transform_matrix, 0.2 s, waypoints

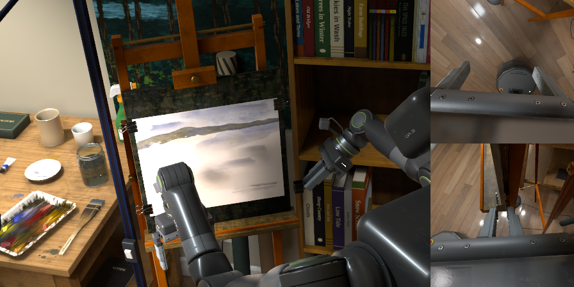R 729 -153 1030, 21 71 -67, 93 -35 -8, 18. L 641 235 1048, 0 0 -100, 0 -100 0, 110. Camera -543 646 2138, 77 -33 -54, -46 -88 -10
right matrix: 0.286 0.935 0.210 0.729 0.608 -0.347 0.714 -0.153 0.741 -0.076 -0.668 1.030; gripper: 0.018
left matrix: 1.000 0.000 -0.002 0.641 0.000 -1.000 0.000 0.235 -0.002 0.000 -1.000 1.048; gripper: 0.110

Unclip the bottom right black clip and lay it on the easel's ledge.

right matrix: 0.375 0.875 0.305 0.698 0.576 -0.478 0.663 -0.140 0.726 -0.072 -0.684 1.032; gripper: 0.000
left matrix: 1.000 0.000 -0.001 0.641 0.000 -1.000 0.000 0.235 -0.001 0.000 -1.000 1.048
